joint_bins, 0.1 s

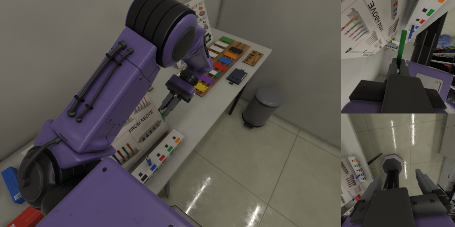R joints 170 40 42 113 -2 -107 80, 380 -188 416, 0 0 -100, 0 -100 0, 94. L joints 129 -8 -7 88 52 -135 48, 369 260 223, -90 9 -42, -4 -99 -13, 11. Torso joints 767. Base. Head 36 54. Camera 109 43 673, 47 35 -81, 59 -81 0

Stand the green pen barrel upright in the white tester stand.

128 128 128 128 128 128 128 255 113 129 131 121 133 122 131 0 128 128 128 128 128 128
